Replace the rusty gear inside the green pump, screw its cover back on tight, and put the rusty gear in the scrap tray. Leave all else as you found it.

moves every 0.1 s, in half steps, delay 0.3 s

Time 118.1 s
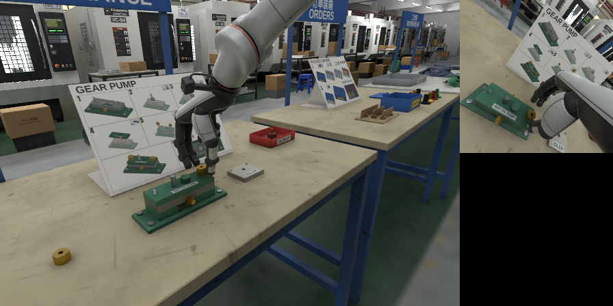C521 R474565399500600500432500573047t518529677i533597678m509597678r486557594l469556585e569451319

R504496539t499506499
R525496536t496506499
R543498527t491505499
R547500504500498500500t488498500
R542502480t490492501
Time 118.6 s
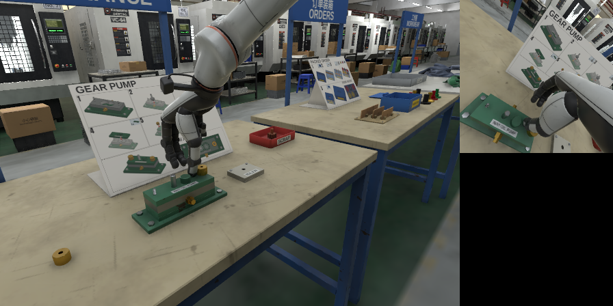C521 R467565403500600500432500574043t530533678i533597678m509597678r486557594l469556585e564455323

R524502463t494489501
R503502455t499489501
R480500462t502492501
R466500473t507496501
R460498492t509501501
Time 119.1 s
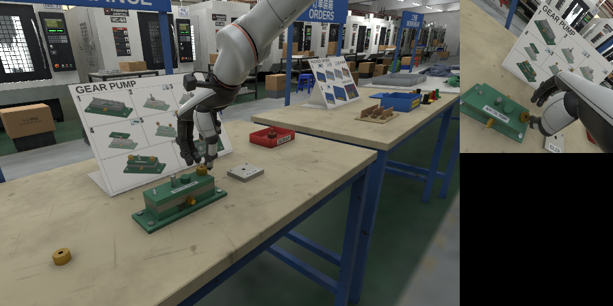C521 R476565403500600500432500573037t516539676i533597678m509597678r486557594l469556585e569452321

R465496514t509507500
R481496531t505510499
R503498541t501512499
R525498536t498509499
R541498526t492508499
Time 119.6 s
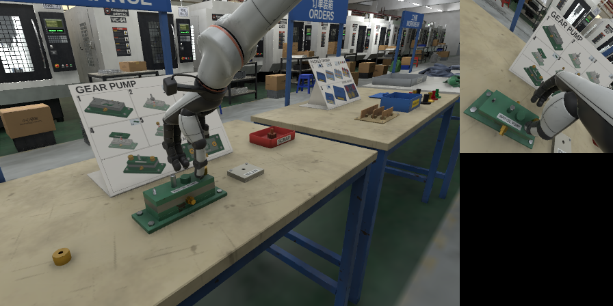C521 R468565399501600500432501573050t523526678i533597678m509597678r486557594l469556585e565453321

R546498506t488501499
R542502482t490494501
R525502465t494491501
R503502455t498489502
R493500464t502489502
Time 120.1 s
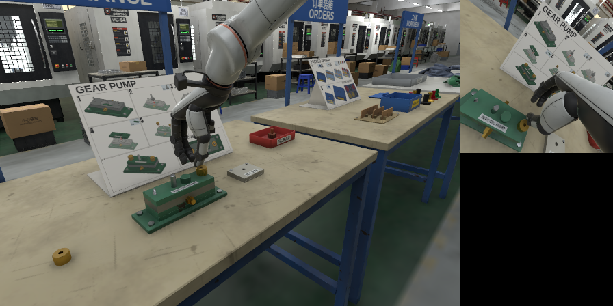C521 R473565407500600500432500574030t524546675i533597678m509597678r486557594l469556585e567454323

R494500480t508493502
R497498492t509498501
Rt508501500
Rt506503500
Rt504505500
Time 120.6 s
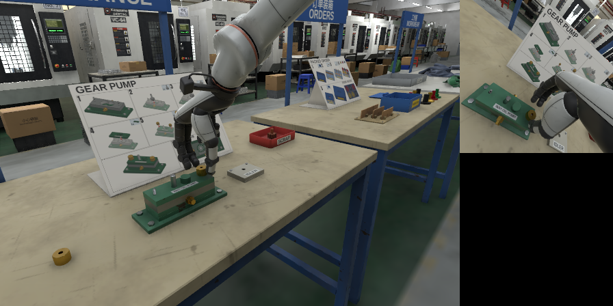C521 R475565399500600500432500573045t515531677i533597678m509597678r486557594l469556585e569451319

Rt503506500
Rt502507499
Rt501507499
R490498498t501508499
R471496491t501508499
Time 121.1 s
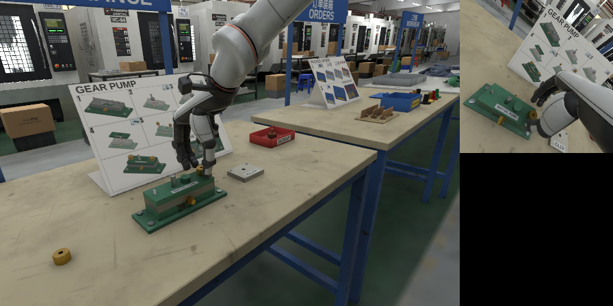C521 R474565399500600500432500573045t523531678i533597678m509597678r486557594l469556585e569451319

R462496500t501510498
R466498517
R485500533t498508498
R506498540t497502499
R524498533
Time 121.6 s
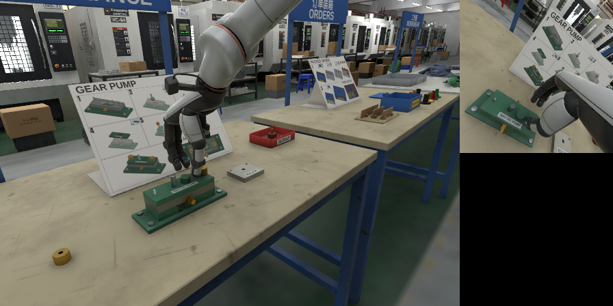C521 R468565398501600500432500573039t525537677i533597678m509597678r486557594l469556585e566452320

R539498520t497497501
R544500501t497495501
R539500483t497492502
R522500466t498489502
R503502455t501488503
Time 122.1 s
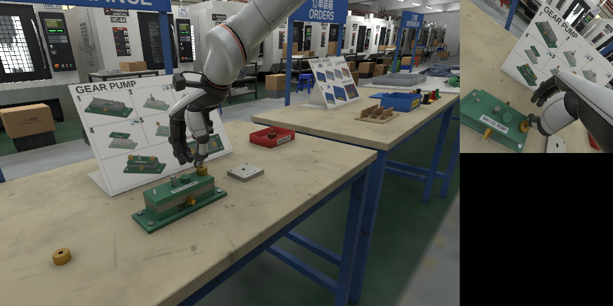C521 R472565406500600500432500573031t522545675i533597678m509597678r486557594l469556585e566454324

R482502458t504490502
R464500472t509495502
R459498494t509501500
R466498517t507506500
R484498530t503507499
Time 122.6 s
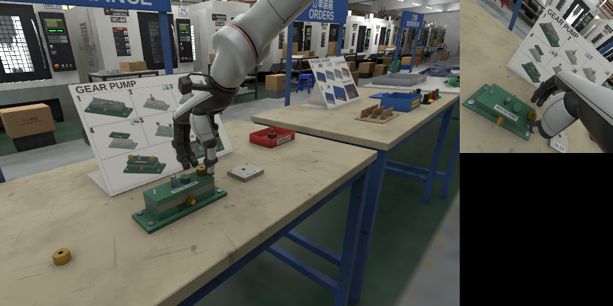C521 R473565398500600500432500573047t516528677i533597678m509597678r486557594l469556585e569451320

R504498539t500507499
R524496533t497505499
R541498526t491505499
R548498507t488500500
R543502483t489494501
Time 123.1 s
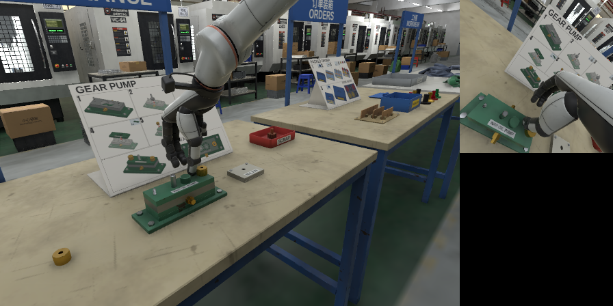C521 R467565404500600499432501574041t532535677i533597678m509597678r486557594l469556585e564455323

R524502463t493490501
R503500455t497488502
R486500460t501489502
R474500470t507494502
R469500486t509500501
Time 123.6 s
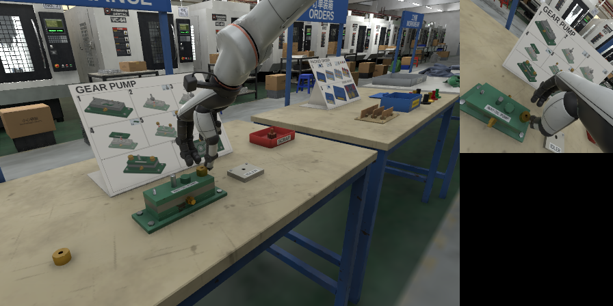C521 R476565402500600500432500573035t514540675i533597678m509597678r486557594l469556585e569452321

R469498501t509504500
R475498515t506507499
R484498525t503509499
R499498530t500508499
R511496529t499505499
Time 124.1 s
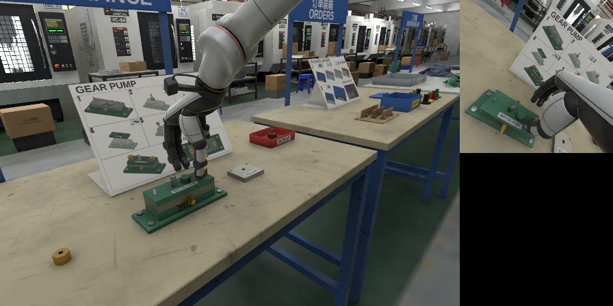C521 R468565398501600500432500573047t522529678i533597678m509597678r486557594l469556585e566453320

R522496528t495504499
R532498522t492502499
R537500506t492498500
R538502494t493495501
R531500481t495492502
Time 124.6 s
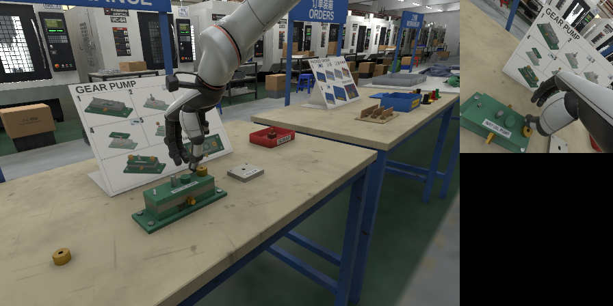C521 R469565406500600500432500574035t527541676i533597678m509597678r486557594l469556585e564455324

R523500471t498491502
R509500467t501493501
R496498465t503495501
R492498474t504498500
R495498487t505501500
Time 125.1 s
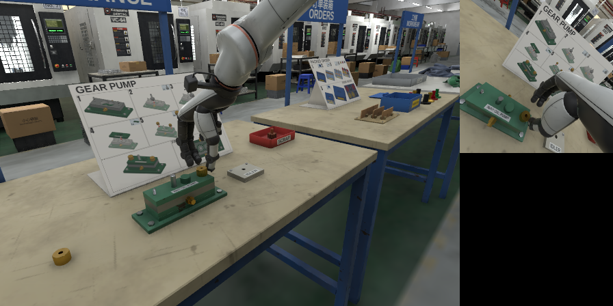C521 R476565403500600500432500573040t516536676i533597678m509597678r486557594l469556585e569452321

Rt504503500
Rt504504500
Rt503505500
R493496497t503505499
R480496491t502506499
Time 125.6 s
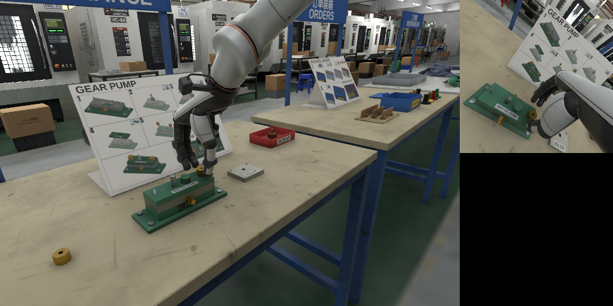C521 R475565398500600500432500573044t520531677i533597678m509597678r486557594l469556585e569451319

R471498495
R471498506t501508499
R477498516t499507499
R486498525
R499498530t497503499
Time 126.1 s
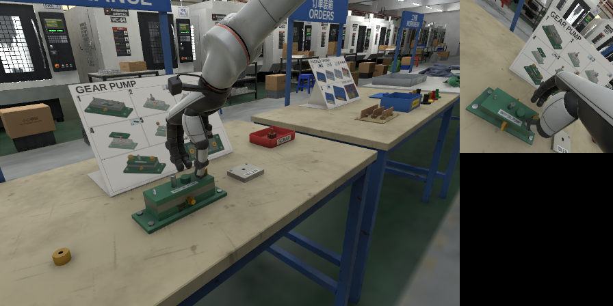C521 R470565398500600500432500573043t524533677i533597678m509597678r486557594l469556585e567452319

R510498531t496501499
R521498525t496499500
R532498517t497496501
R535498505t497495501
R536500495t498493501
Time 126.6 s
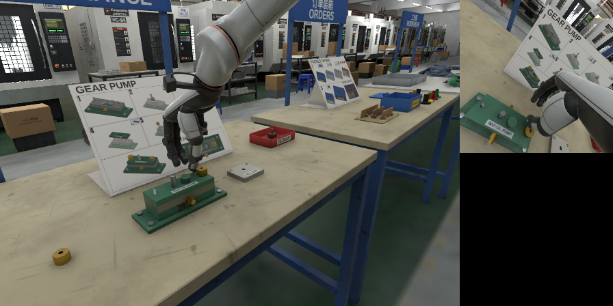C521 R468565405500600500432501573034t522541675i533597678m509597678r486557594l469556585e564455323

R529500480t498491502
R520500472t500491502
R507500466t502492502
R494498466t504495501
R492498474t504499500
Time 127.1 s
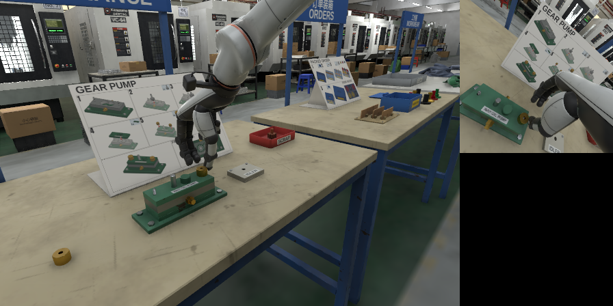C521 R476565404500600500432500573038t517538676i533597678m509597678r486557594l469556585e568452322

Rt504501499
R499498497t503503499
Rt502504499
R501496498t501505500
Rt501506499
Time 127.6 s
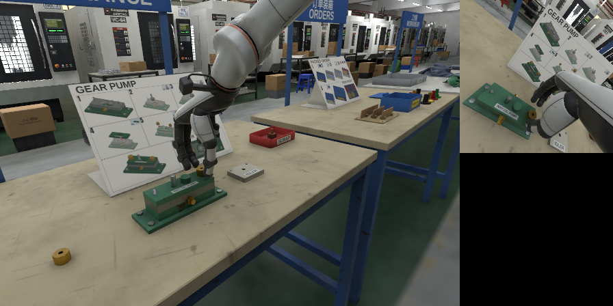C521 R475565399500600500432500573045t521531677i533597678m509597678r486557594l469556585e569451319

Rt501506499
Rt501507499
Rt500504499i500499500
R502496501500498500500t500502500i500495500m500496500
R503496499500494500500t499501500
R506496496500490500500i500495500m500496500
R511498492500482500500t500505499i500499499m499500500
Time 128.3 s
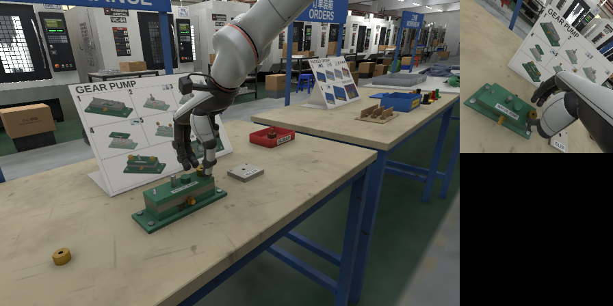C521 R475565398500600500432500573043t522532677i533597678m509597678r486557594l469556585e569451319

R511498490499476502500t501515497i499495498m499496498r500501497l501500497
R513498491499472502500t502526494i499489497m499490497r500500496l501500496
R510498493499470502500t499500501i500500501m501499501r500500501l501500500
R506498496499468502500t499501500i500503501m501501501r500500502l500500501
R503498499499468502500t500510497i500499499m500499499r500501499l500500499
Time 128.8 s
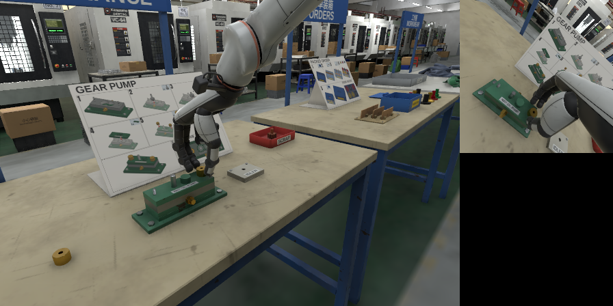C521 R476565397500600500421500561029t522540676i533590677m508591677r486557592l470556583e571450319

R503500499497468501500t502526492i499488496m499488495r500500496l500500496
R502498501497474501500t502520495i499489498m499490497l501501496
R502496501499484502500t502522493i499490498m500491497r499500496l501501496
R502498501499492502500t501524492r499500496l501501497
Rt501526491i498488496m500490496r500501496l500501497
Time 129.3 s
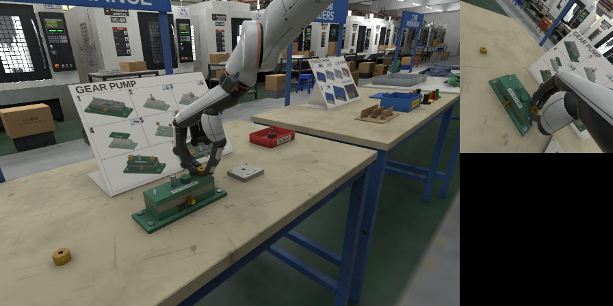C521 R477565396500600500406500535016t523547674i533585676m508585675r486557590l470556581e572451323

Rr500501496l500501497
R500498500500500500500t500526491r500501496l500501497
Rr500501496l500501497
hold
R500500500500502500500r500502498l500501498
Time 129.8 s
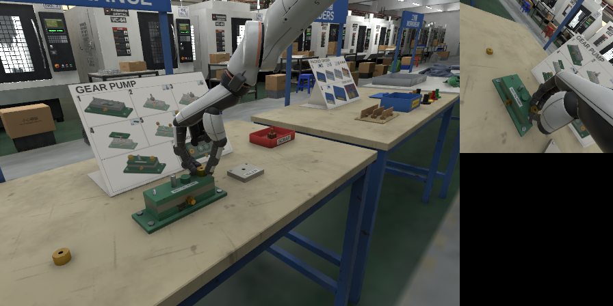C521 R477565396500600500405500530015t523548675i533584677m509584676r486558584l469558576e572452324

R500500500500506500500
R502500501500514500500
R502500501500524500500r499502499
R502500501501530498500
R502500501501532498500
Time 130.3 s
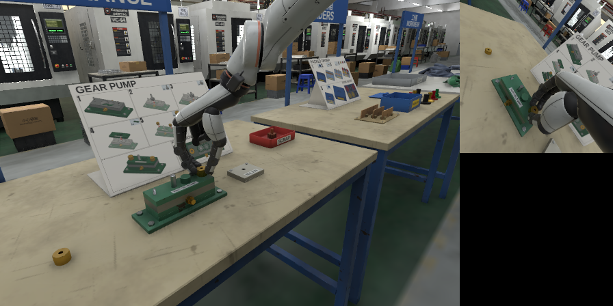C521 R477565396500600500406500533015t522548675i533584677m509584676r486560580l469559572e572452324

R502500501502534501500
R502500501502532501500
R502500501501530498500
R502500501501530498500
R502500501503530499500
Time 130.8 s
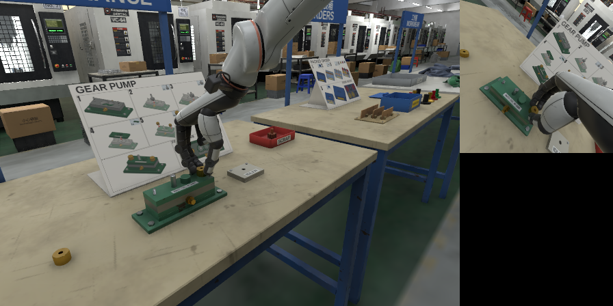C521 R477565396500600499419500558015t521548675i533584677m509585676r486561580l469559572e572450320

R502500501503532499500
R502500501500534500500
R502500501500538500500
R503500499501546498500
R502500501502554496500
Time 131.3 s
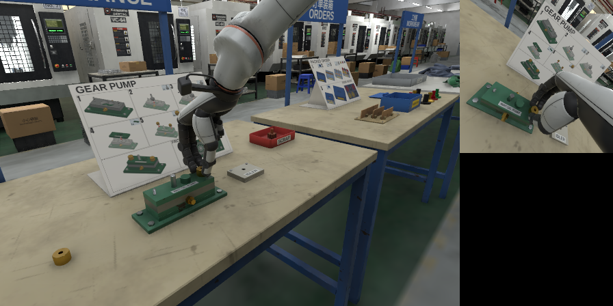C521 R477565396500600500439500579015t521548675i533584677m509585676r486561580l469559572e571449317

R504500502502570496500t505525491m499488495
R504500502503582499500
R504500502503580499500
R504500500502566496500
R504500500500546496500
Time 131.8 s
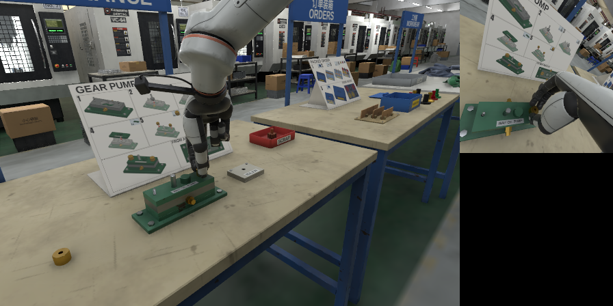C521 R477565396499600499488501599015t519548675i533583677m508586676r486561580l469559572e565452315

R506500501499530497500t509525491m500487495
hold
hold
Rt510523492i498491497m500488495
Rt505511497i499496499m500495498
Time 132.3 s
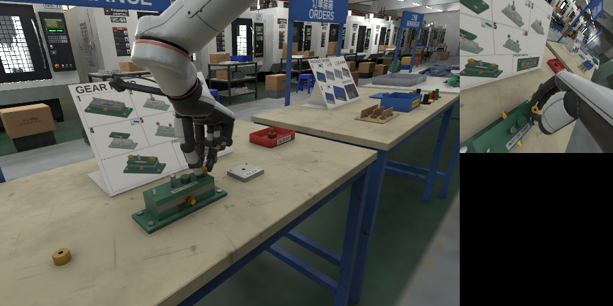C521 R476565396499600500534500594014t516549675i534583677m508586677r486561580l469559572e554459317

Rt499500500i500501500m499500500
Rt500499500m500501500
Rt500499500i500502500m500502500
Rt500499500
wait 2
R503492499i499500499
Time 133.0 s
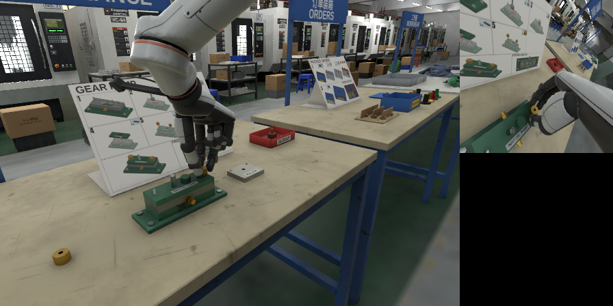C521 R477565396500600500534500594019t516546675i534585677m508587677r486561580l469559572e553459318

R501482498t502495500i499506500m500504500r500498503l501498503
R492472489500494500500t504493501i499508501m500505501r500496505l500498505
R480464477500488500500t504494501r501497510l500497508
R460466457500476500500t503497501l500498507
R443472438500464500500m500501500r500500506l501500504
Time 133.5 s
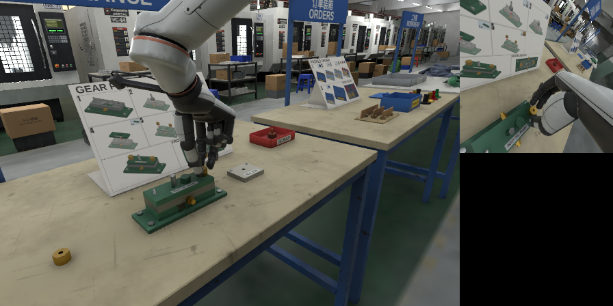C521 R477563396500600500534500594025t517543675i534589677m508590677r486560581l469558574e554459317

R428482422500456500500l501500502
R421490414499452502500r499500503l501500502
R416498410499448502500r500500503
R417498413499448502500l500500502
R416498410498448504500l501500502
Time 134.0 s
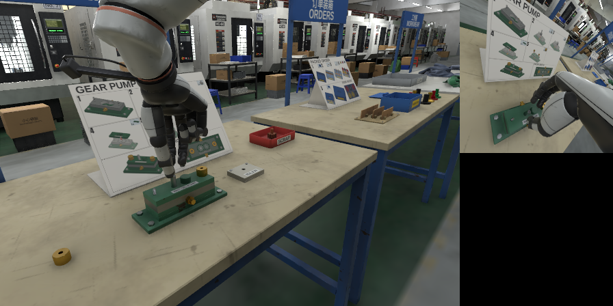C521 R461556380501600500503500600034t521539676i533594678m508594678r486558591l469556582e554456311

R415500412498448504500
R422512417498452504500
R427526424498456504500
R441544437498464504500
R455556450498472504500
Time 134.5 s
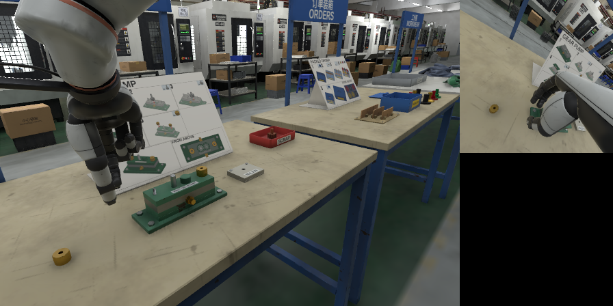C521 R437557356502600501455500590034t521539676i533594678m509594678r486558594l470556585e551457305

R472552469496482505500
R485538484497490505500
R498520495498496504500
R503508499
hold
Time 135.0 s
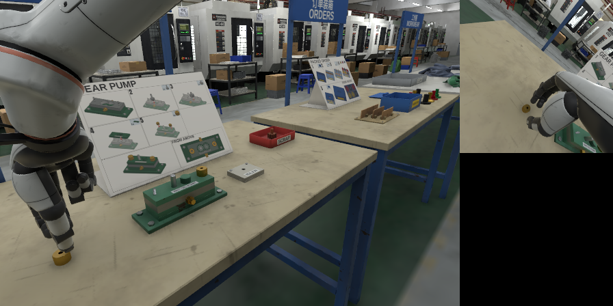C521 R424570342501600500433501574034t521539676i533594678m509594678r486558594l470556585e542464303

R502498501
hold
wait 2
R499500502t501501500
R496502505t501507499i500497499m500497499r500500498l500500498
R492508507t501501500i500499500m501500500r500499500l500499500
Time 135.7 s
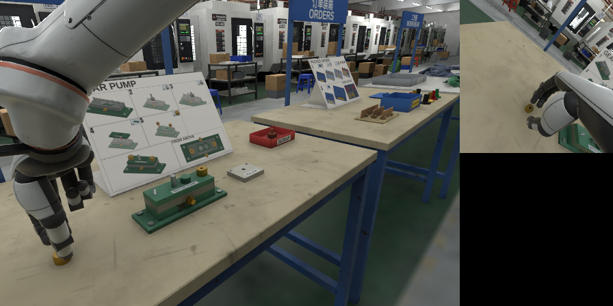C521 R423572342500600500432500573034t521539676i533594678m509594678r486558594l470556585e542464303

R490514507t501507498i500496499m500497499r500500498l500500498
R492522507t500498501i500500501m500500501r500500501l500500501
R492522507t500503500i500499500m500499500r499500500
R496520503t500508498i500497499m500496499r500501497l500500498
R500516500t500501500i500499500m500499500r499500500l501500500
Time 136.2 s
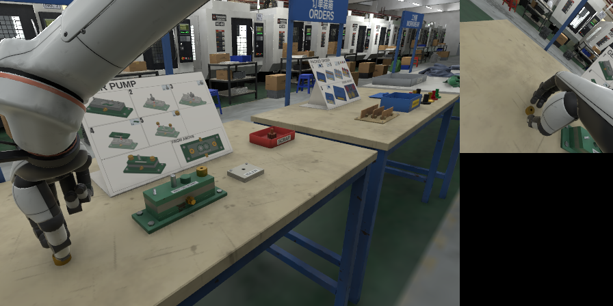C521 R421575343501600500432501573027t522544675i533591677m509592677r486557593l470556583e539467304

R503508499t500502500i500498500m500498500r500500498l501500498
R503504499r500500498l501500498
R503500499t500504499i500497499m500497499r500501496l500501497
Rt500505499i500497499m500497499r500501496l500501497
Rt499501501i500497501m500497501r500500504l500499504
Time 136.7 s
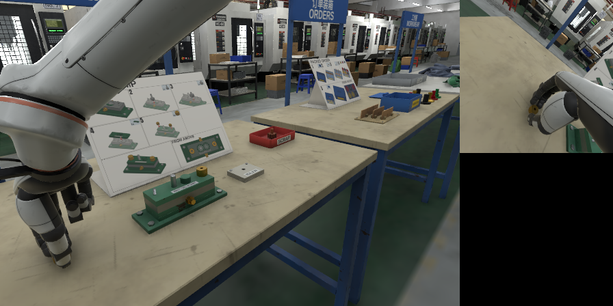C521 R420580344500600500432500574023t522546676i533590678m509590677r486557592l470556583e537470305

Rt500500501i500501500m500500501l501499504
Rt501507498i499498499m500497499r500500501l501500501
Rt502515495i499495498m500494497r500500496l501501496
Rm500493497
Rt501514496i499492498m500492497r500500496l501501496
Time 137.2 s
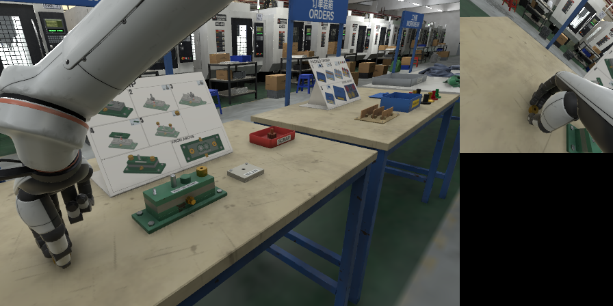C521 R420580344500600500432500573020t521547676i533588678m509588678r486557593l470555584e537470305

R503496499r500501496l501501497
R503492499m499492497r500501496l500501497
R503484499t501514496r500501496l500501497
R505468503500498500500r499501496l500501497
R510452507500496500500
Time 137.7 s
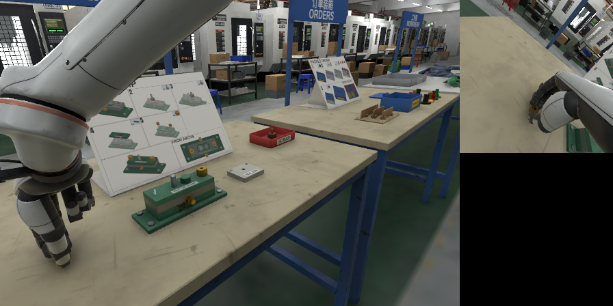C521 R420580344500600500432500574016t522550676i533587677m509587677r486558586l470557578e537470305

R517436515500494500500t501515495i499492498m500492497r499501497l500501497
R526426521500488500500
R538428533500482500500r500502498l500501498
R549440543500478500500
R558460551497476501500
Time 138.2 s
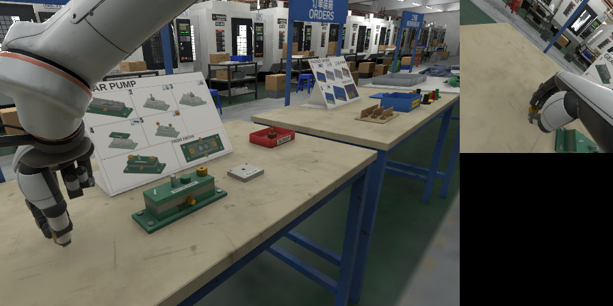C521 R422568346500600500429500571016t522550676i533587677m509587677r486559581l469559573e541465305

R564478556498472499500
R564492556498472499500
R561496553497474501500
R560498552500474500500
R558500551500474500500
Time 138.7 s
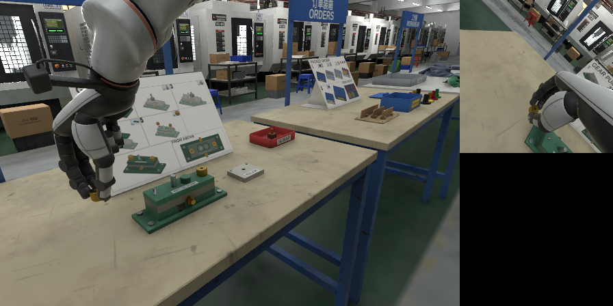C521 R437557359500600501415500552016t522550676i534587678m509587677r486560580l469560572e555455309

R550506543498478499500
R543508536498482499500
R529510523498488499500
R518508513498494499500
R509506504
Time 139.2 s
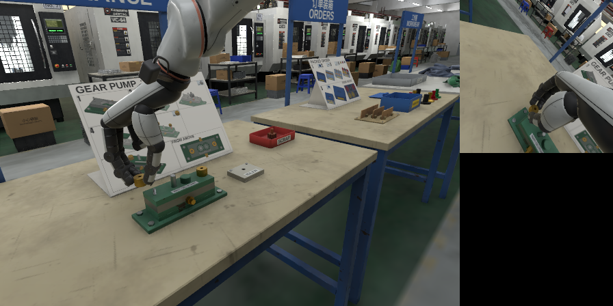C521 R451558372500600500405500531016t522550676i534587678m509587677r486560580l469560572e563452315

R505502503
hold
hold
hold
hold
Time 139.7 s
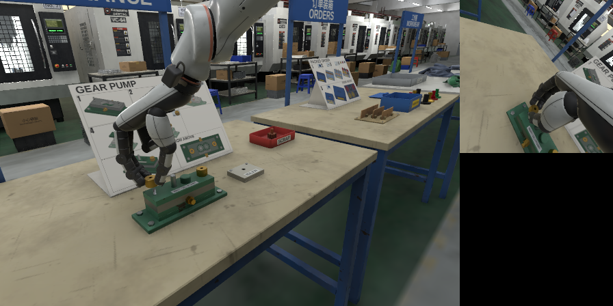C521 R454560375500600500404501526016t522550676i534587678m509587677r486560580l469560572e564453318

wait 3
R504498497
R505500498
R505502498
R505504498
R506508496
R506510496
R505510498
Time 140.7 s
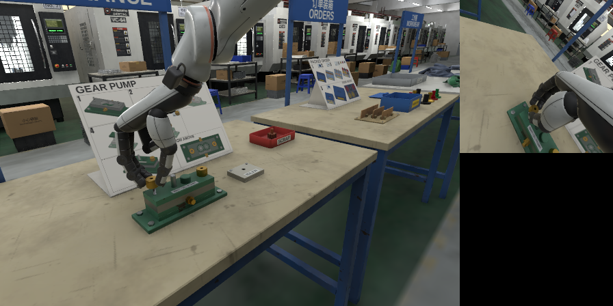C521 R455561375501600500404501527016t522550676i534587678m509587677r486560580l469560572e564453318

R504508500
R503506499
R503502499
hold
hold
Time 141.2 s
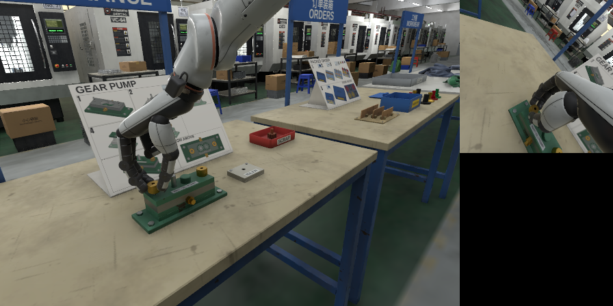C521 R455564374500600500404501527016t522550675i534587678m509587677r486560580l469560572e564453318

R504498497500504500500
R504498497500508500500
R504498497500516500500
R503498499500522500500
R504498497500528500500
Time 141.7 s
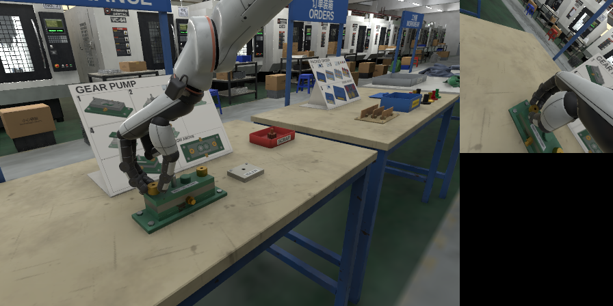C521 R455564374500600500404500528016t522550675i534587678m509587677r486560580l469560572e564453318

R504498497501532498500
R504498497503532499500
R504498497503532499500
R503498499501532498500
R504498500501532498500
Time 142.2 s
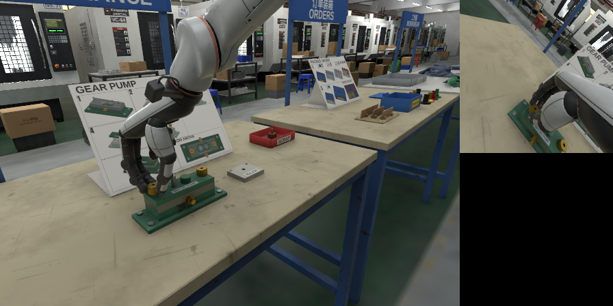C521 R455564374500600499412500548016t521550675i534587678m509587677r486560580l469560572e564452315

R504498500501534498500
R504498500501532498500
R504498500503526499500
R504498500503518499500t501512497i499493498m500492497
R504498500501510498500t500505499i499497499m500497499
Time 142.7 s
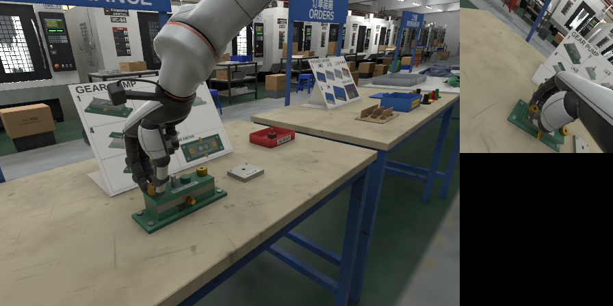C521 R455564374500600499432500573016t522550675i534587678m509587677r486560580l469560572e563452312

Rt499500500i500501500m500501500
Rt500499500
Rt500498500i500502500m500502500
Rt500498500i500502500m500502500
Rt500495500i500504500m500505500r500500501l500500501
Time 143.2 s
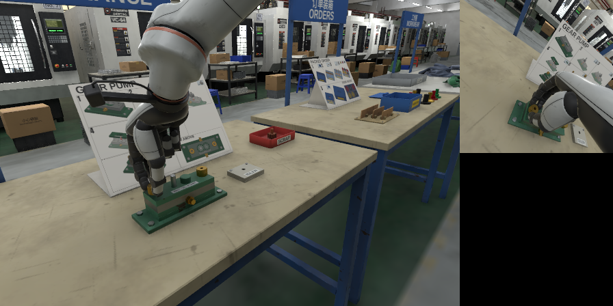C521 R455564374500600500443500582018t522549676i534588678m509588678r486560580l469560572e561452311

Rt500490500i500509500m500507500r500497504l500499502
Rt500490500i500507500r500497509l501497507
Ri500503500r500499506l502495507
Rr500499504l501498507
Rr500500503
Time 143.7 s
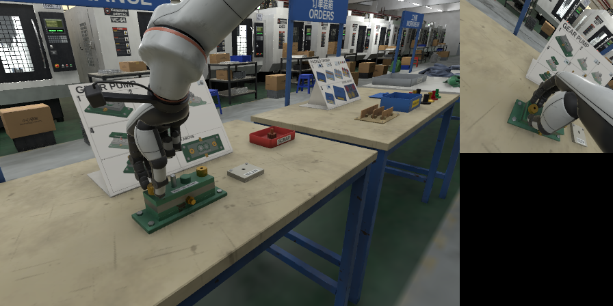C521 R455565374500600500443500582033t522541676i534596678m509595678r486559582l468559574e561452311

Rt500499501l500501504
R499498502500496500500r500500503
R496498505500492500500r500500503
R492500507500490500500r500500503l501499501
R492500507499488502500r500500503
